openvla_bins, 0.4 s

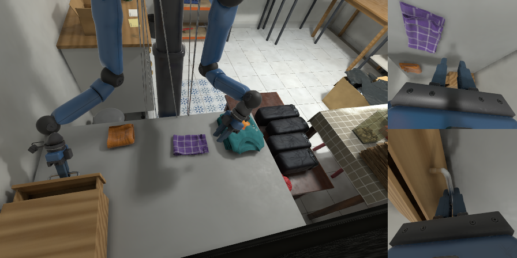R -538 196 804, 5 94 34, -23 -32 92, 10. L 113 36 881, -56 70 44, 36 69 -63, 27. Base. Camera 900, 10 -58 -81

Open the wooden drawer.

121 101 147 128 128 128 19 128 128 128 128 128 128 72 128 128 128
